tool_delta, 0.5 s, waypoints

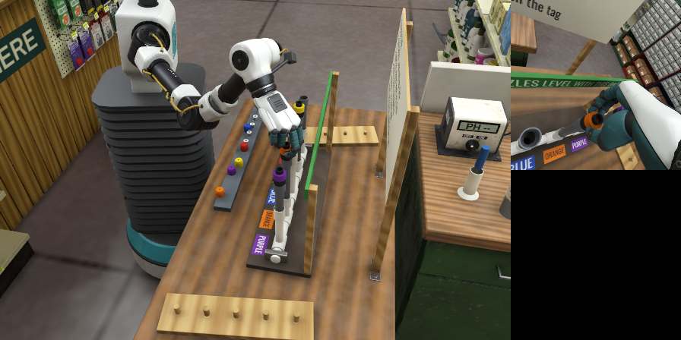R 50 636 811, 2 100 -2, 60 -2 -80, 19, tips 14 30 124, 23 64 125, 5 64 125, -10 43 56, -22 42 51. Base. Camera 906, -2 65 76, 100 3 0

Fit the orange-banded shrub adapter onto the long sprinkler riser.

R499501513502500500485t504531487i498483495m500485494r500500500l501500500 B500500500
